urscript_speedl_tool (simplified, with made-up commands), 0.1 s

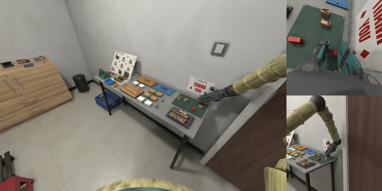R 521 585 702, -50 72 48, 70 0 72, 32. Base. Camera 640, 0 61 79, 100 0 0

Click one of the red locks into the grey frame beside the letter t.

speedl(in_tool([0.051, -0.158, -0.059, -0.01, 0.01, -0.07]), a=5)
rq_move(204)
set_base([0.000, 0.000, 0.00])
